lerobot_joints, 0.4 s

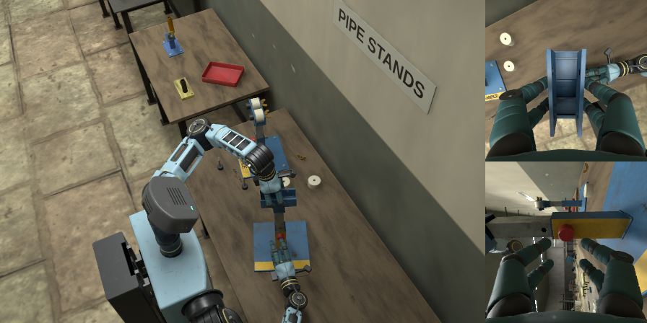R joints 15 36 -53 101 -43 32 -106, 397 51 883, 18 98 -1, 0 0 -100, 41, tips 18 -29 131, 19 28 131, -19 29 131, -19 -28 131. L joints 96 42 -71 115 -86 101 -41, 435 110 1098, 21 -9 -97, -41 -91 -1, 39, tips 18 27 130, 19 -27 131, -19 -27 131, -19 28 131. Torso joints 687. Base. Camera 66 -695 2375, 20 61 -77, 91 -40 -8
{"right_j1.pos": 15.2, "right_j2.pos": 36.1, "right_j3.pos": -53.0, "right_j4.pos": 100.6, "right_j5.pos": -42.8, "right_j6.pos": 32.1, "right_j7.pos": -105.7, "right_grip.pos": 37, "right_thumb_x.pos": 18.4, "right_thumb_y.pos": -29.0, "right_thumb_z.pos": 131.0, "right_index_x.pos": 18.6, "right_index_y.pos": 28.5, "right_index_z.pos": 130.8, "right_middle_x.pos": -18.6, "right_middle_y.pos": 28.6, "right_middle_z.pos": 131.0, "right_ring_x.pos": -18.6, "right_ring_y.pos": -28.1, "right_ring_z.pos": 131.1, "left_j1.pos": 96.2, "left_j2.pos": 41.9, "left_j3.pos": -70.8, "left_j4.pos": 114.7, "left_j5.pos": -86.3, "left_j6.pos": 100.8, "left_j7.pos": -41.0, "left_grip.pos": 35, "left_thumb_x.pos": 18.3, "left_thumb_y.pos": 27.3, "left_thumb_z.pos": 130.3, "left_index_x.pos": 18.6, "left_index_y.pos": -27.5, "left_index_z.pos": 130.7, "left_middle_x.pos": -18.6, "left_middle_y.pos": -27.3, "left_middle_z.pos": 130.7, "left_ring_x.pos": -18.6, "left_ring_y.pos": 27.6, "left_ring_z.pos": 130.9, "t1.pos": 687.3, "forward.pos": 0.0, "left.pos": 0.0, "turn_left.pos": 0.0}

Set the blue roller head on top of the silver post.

{"right_j1.pos": 15.1, "right_j2.pos": 36.1, "right_j3.pos": -53.0, "right_j4.pos": 100.7, "right_j5.pos": -42.8, "right_j6.pos": 32.1, "right_j7.pos": -105.8, "right_grip.pos": 37, "right_thumb_x.pos": 18.7, "right_thumb_y.pos": -29.0, "right_thumb_z.pos": 131.0, "right_index_x.pos": 18.6, "right_index_y.pos": 28.2, "right_index_z.pos": 130.8, "right_middle_x.pos": -18.6, "right_middle_y.pos": 28.7, "right_middle_z.pos": 131.0, "right_ring_x.pos": -18.6, "right_ring_y.pos": -27.9, "right_ring_z.pos": 131.2, "left_j1.pos": 95.1, "left_j2.pos": 42.6, "left_j3.pos": -71.3, "left_j4.pos": 115.6, "left_j5.pos": -86.8, "left_j6.pos": 100.1, "left_j7.pos": -40.9, "left_grip.pos": 21, "left_thumb_x.pos": 18.4, "left_thumb_y.pos": 8.2, "left_thumb_z.pos": 123.9, "left_index_x.pos": 18.6, "left_index_y.pos": 3.5, "left_index_z.pos": 117.7, "left_middle_x.pos": -18.6, "left_middle_y.pos": 2.0, "left_middle_z.pos": 119.0, "left_ring_x.pos": -18.6, "left_ring_y.pos": -2.6, "left_ring_z.pos": 119.2, "t1.pos": 687.6, "forward.pos": 0.1, "left.pos": 0.1, "turn_left.pos": 0.0}
